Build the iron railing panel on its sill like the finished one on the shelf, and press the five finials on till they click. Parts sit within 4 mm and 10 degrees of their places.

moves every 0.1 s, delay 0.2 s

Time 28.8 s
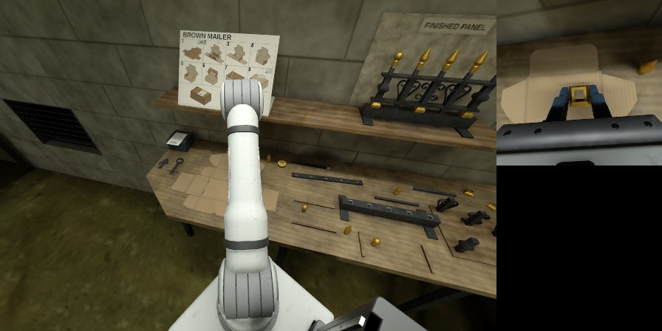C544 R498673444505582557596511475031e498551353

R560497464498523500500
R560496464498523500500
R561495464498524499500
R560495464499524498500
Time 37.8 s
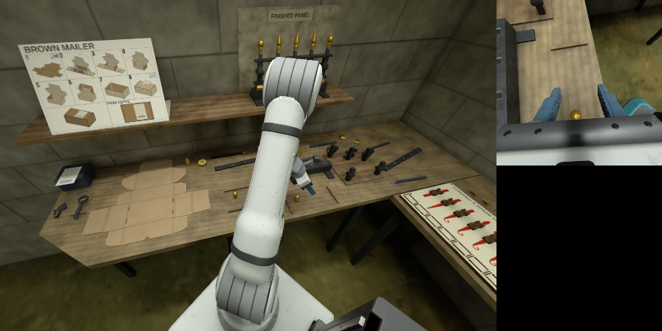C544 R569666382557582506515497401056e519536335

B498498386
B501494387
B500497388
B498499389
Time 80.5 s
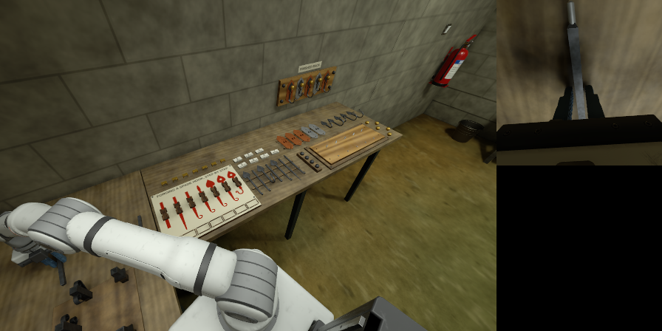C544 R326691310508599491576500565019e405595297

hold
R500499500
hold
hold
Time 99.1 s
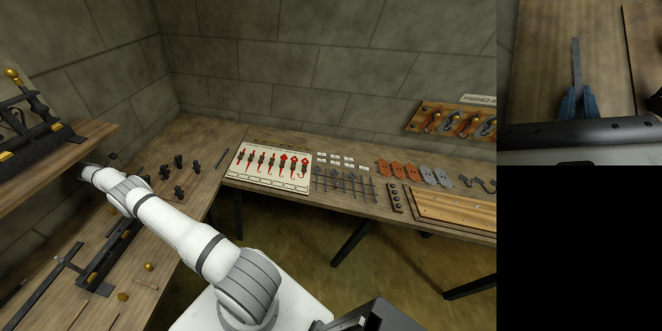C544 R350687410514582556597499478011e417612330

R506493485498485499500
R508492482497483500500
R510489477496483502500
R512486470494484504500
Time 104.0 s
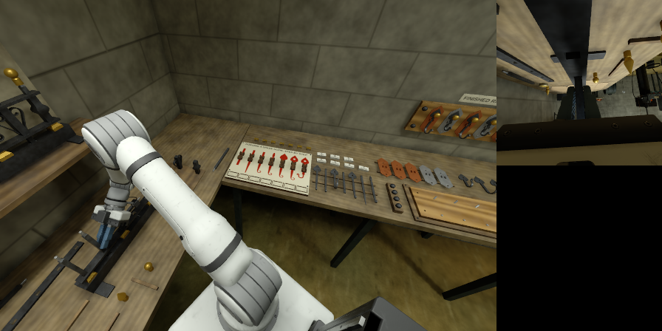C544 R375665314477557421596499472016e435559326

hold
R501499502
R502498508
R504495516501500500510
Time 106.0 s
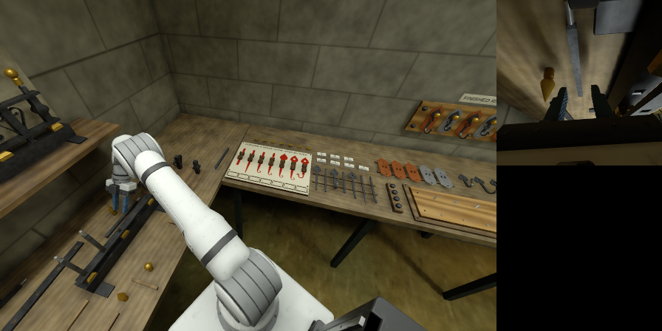C544 R363680359484582444596500473036e431582339

R497512496
R497518494
R498520494501500500482
R499517495
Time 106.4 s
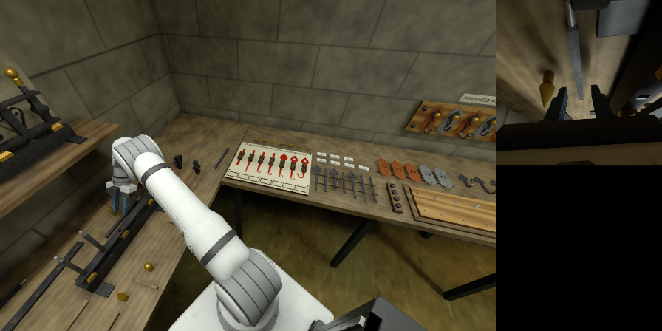C544 R362684358484582444596500473036e430583339

R499511497
R499505499
hold
hold
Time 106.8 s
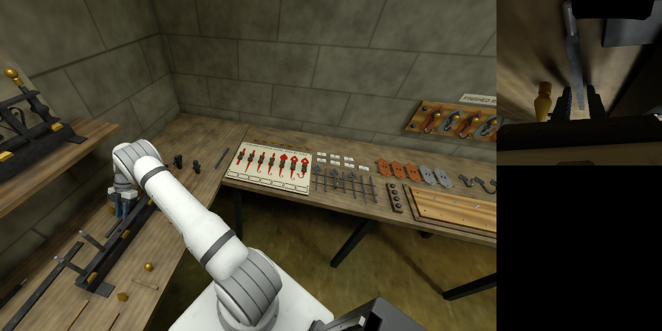C544 R362690356484582445596500473019e429587339

R501500500500500500482
hold
hold
hold
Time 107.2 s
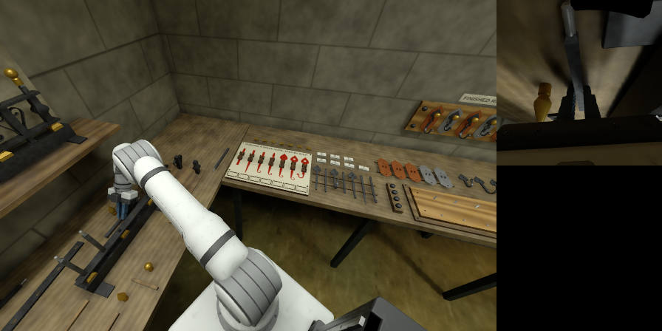C544 R362690356484582445596500473012e429587339

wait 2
R500494500
R500488500
R501479499502501501500
R502474498506501502500
R504472498513500503500
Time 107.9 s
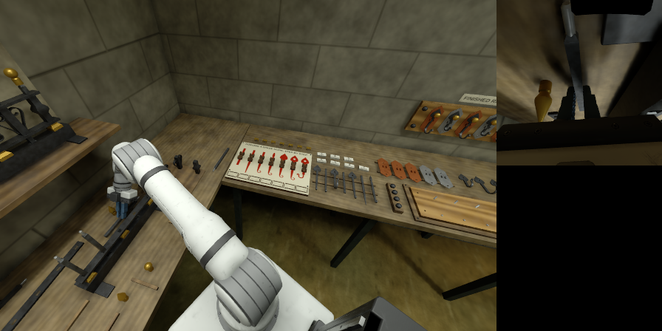C544 R362688356484582445596500473011e429586339

R505473498519499504500
R507471498526496507500
R509468499531493508500
R510467500532489508500
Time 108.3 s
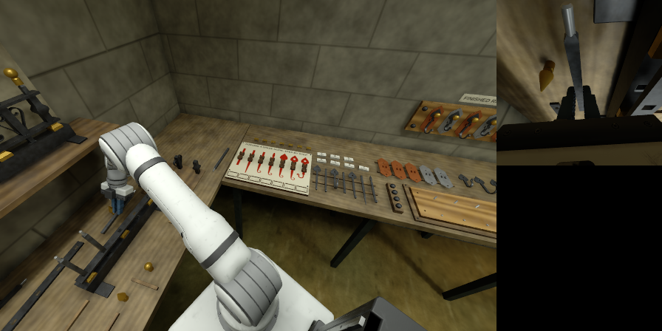C544 R363677356480590461596510473011e433568332

R509469501531486508500
R508471501529484508500
R509471501528482508500
R510472500528480507500
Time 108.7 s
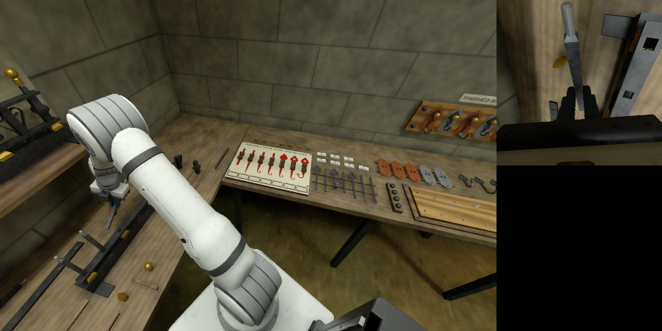C544 R367664356470596501596530497011e441545317

R510474499527478507500
R510476498524478507500
R511479498521478506500
R513481497521477505500
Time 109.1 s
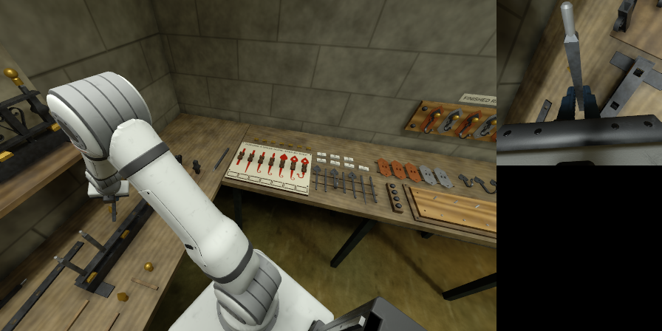C544 R371653356455585528586533539011e451533307

R515483495521475505500
R517486493521474505500
R519491492519474504500
R518497493516477503500
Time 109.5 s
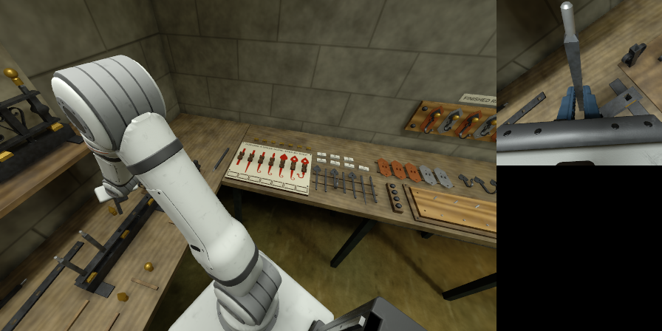C544 R377645354437570534564521574011e459528304

R515500494512482502500
R510504496508488502500
R506507498504494501500
R503506499
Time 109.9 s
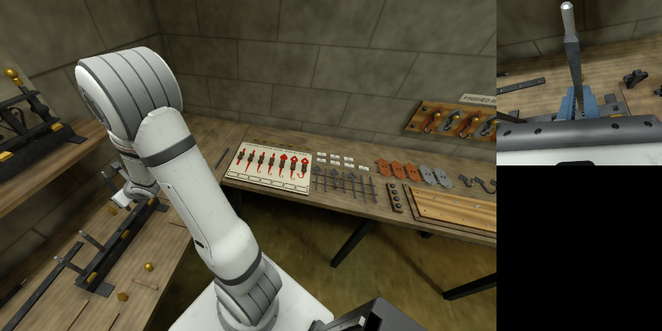C544 R384643351424559525534503594011e464526307

hold
hold
hold
R500504502500500501500
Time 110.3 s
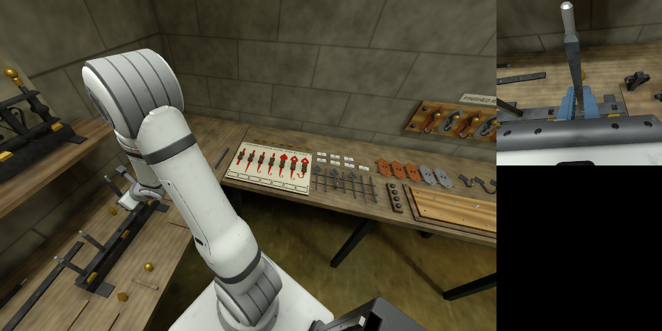C544 R386645351422558523528500596011e463527309

R500507502500500502500
R500508502
R500507501
R500507500
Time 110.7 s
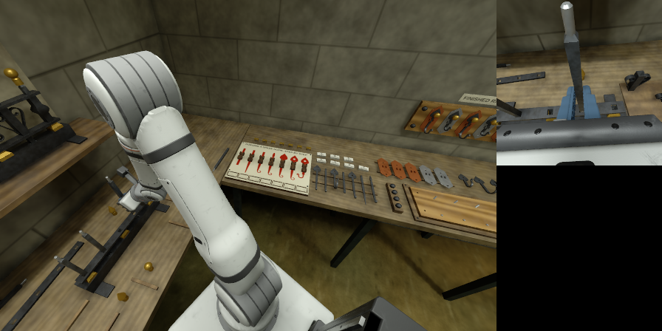C544 R386646351421557523528500596011e462529310

R500508500
R501511500
R500513500
R500514500
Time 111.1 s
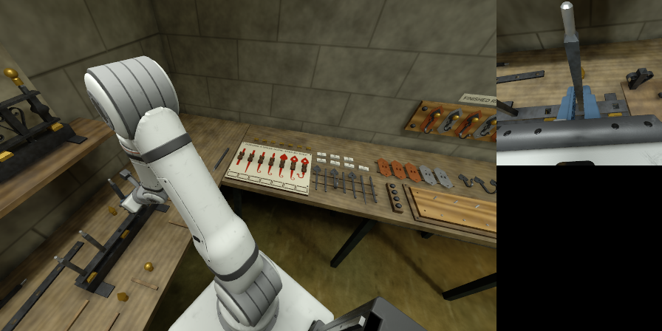C544 R385650351421557523528501596011e460531313

R501515500
R501514500
R501514500
R500515500
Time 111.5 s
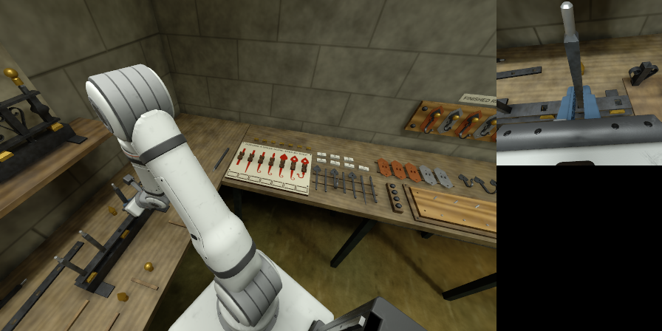C544 R386656351421557523528500596011e456535317

R500516500
R501514500
R501510500
R500504500
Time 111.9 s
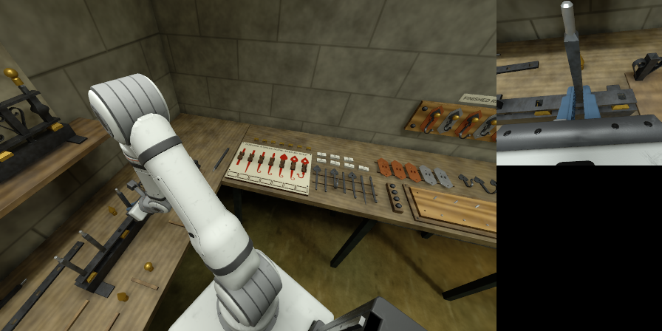C544 R386662351421557523529500596011e451540321

R500501500
hold
hold
R500500500500500500515
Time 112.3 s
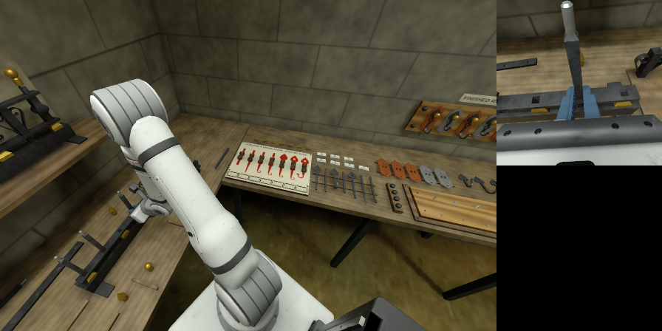C544 R386666351421557523529500596011e450542322

hold
hold
hold
hold
hold
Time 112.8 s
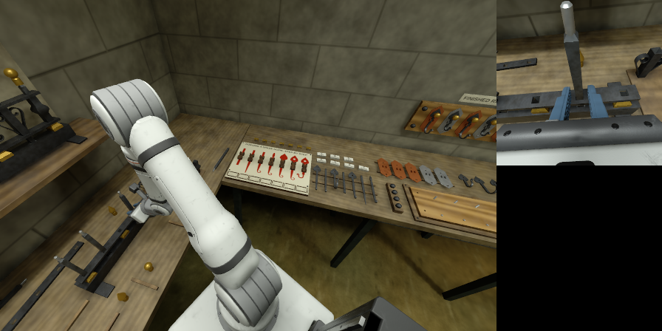C544 R386666351421557523529500596026e450542322

R503499499
R508498497
R515495496
R523493495501500499500
R528492501503499497510
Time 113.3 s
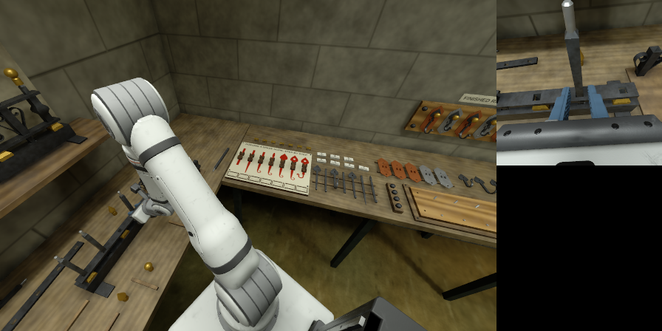C544 R388665351421557523529500596026e450542322

R529493514507498493500
R530493530513496488500
R531493543517494484500
R533493550519492481500
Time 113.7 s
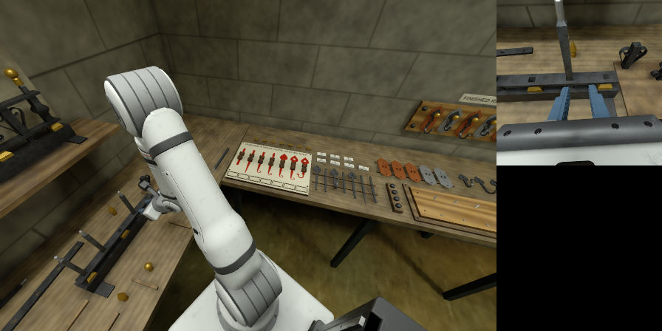C544 R400662354425560526526491596033e458537322

R533493554519491478500
R532494556518490477500
R532496556518490476500
R533500556516489474500
